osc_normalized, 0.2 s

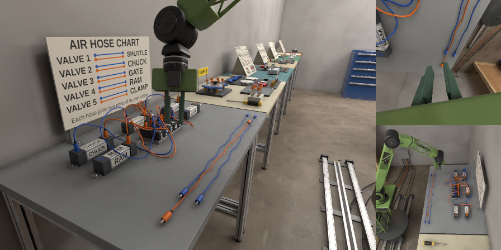R 738 238 155, -14 32 -94, -91 -42 -1, 22. Base. Camera 472 704 371, 41 -83 -37, -90 -44 1

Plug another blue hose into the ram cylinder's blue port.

[-0.133, 0.012, -0.131, 0.165, 0.068, -0.120, 0.57, 0.000, 0.000, 0.000]
